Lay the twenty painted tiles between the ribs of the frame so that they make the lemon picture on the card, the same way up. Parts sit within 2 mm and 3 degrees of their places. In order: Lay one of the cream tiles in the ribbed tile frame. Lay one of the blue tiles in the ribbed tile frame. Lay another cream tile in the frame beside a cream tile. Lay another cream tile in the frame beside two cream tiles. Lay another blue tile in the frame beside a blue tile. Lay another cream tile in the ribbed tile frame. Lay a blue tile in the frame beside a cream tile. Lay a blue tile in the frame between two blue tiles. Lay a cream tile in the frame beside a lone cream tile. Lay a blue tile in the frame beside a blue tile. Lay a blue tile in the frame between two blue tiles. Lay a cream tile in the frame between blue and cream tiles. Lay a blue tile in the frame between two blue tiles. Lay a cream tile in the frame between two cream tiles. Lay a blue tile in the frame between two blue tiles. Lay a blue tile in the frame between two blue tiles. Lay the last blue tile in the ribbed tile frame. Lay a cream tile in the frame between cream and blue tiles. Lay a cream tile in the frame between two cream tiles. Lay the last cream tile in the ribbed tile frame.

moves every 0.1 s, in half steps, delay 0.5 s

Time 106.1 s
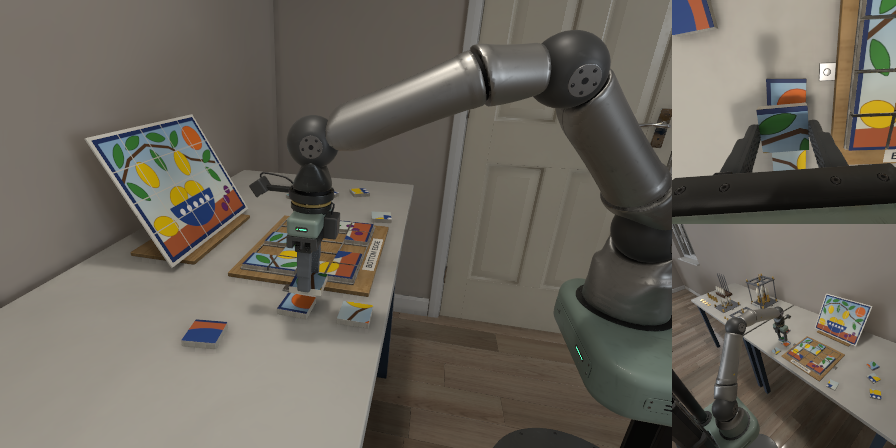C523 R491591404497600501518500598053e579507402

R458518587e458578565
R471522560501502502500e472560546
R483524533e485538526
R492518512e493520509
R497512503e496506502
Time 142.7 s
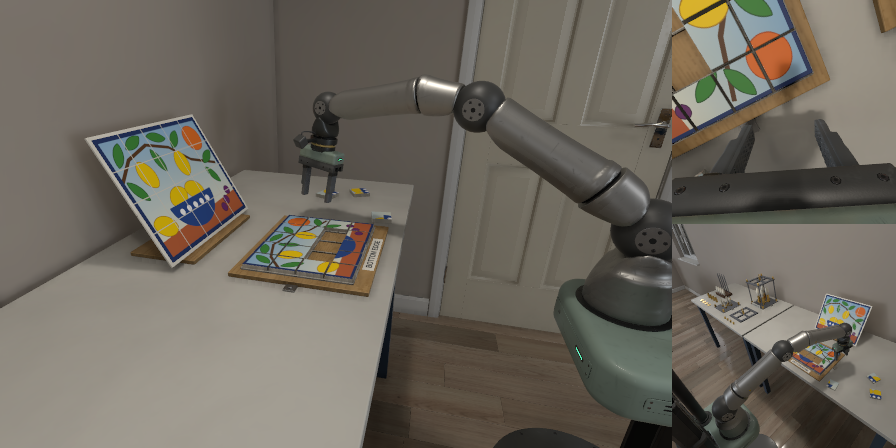C523 R492591511486599497420491559066e574525463

R560506614485540511500
R553514601486534508500
R545520583488528507500
R529526555492520506500
R516530532497512503500
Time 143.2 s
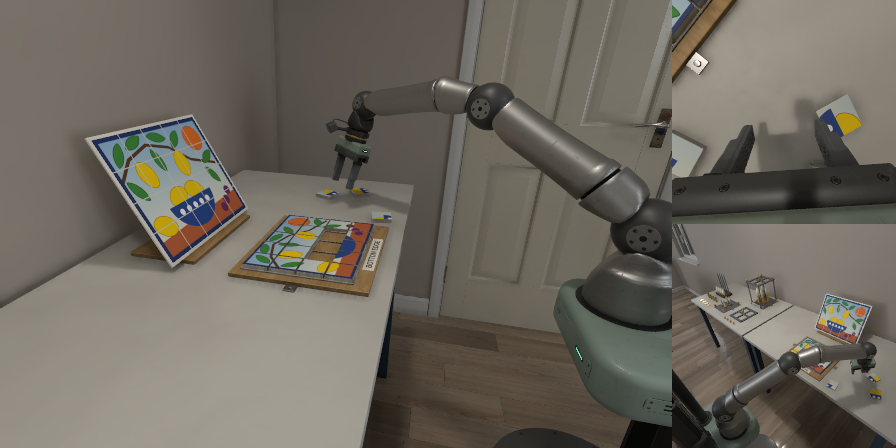C523 R509591543473596493451492587066e586527480

R505522513
R502512504
R500506500500500500500
hold
hold
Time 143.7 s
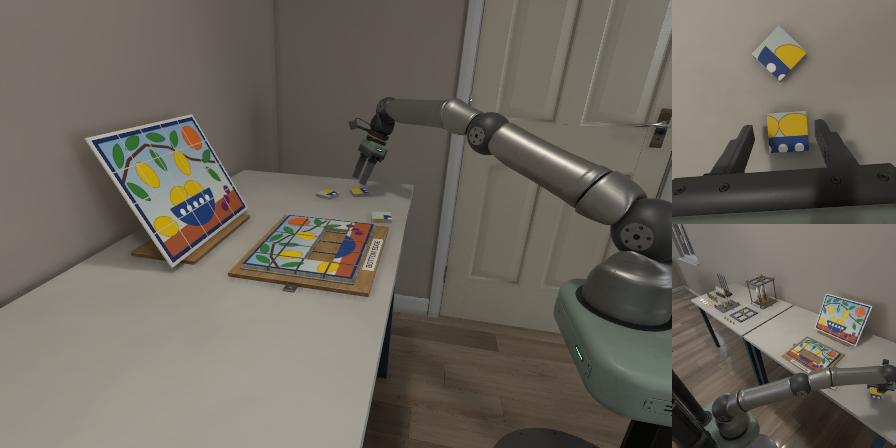C523 R521596566464593491476500597066e593544496

hold
R497514499500498500500
R496526495
R496528495
R499518498
R500514500
